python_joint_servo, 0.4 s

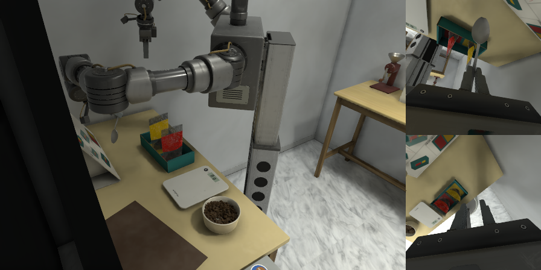R joints 136 4 -107 109 -70 36 -3, 434 -55 422, 9 -10 -99, 27 -96 12, 30. L joints 94 47 -95 98 -68 39 29, 477 215 265, -31 -58 -75, 88 -48 1, 9. Torso joints 803. Base. Camera 34 1152 808, 10 -84 -54, -99 -13 3
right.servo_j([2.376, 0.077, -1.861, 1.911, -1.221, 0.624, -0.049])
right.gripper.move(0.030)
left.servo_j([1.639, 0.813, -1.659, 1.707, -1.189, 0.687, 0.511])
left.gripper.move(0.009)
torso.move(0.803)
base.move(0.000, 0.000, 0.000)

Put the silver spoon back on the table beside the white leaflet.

right.servo_j([2.377, 0.077, -1.859, 1.913, -1.222, 0.624, -0.047])
left.servo_j([1.639, 0.816, -1.658, 1.711, -1.188, 0.685, 0.514])
left.gripper.move(0.000)
base.move(0.031, -0.003, -0.219)
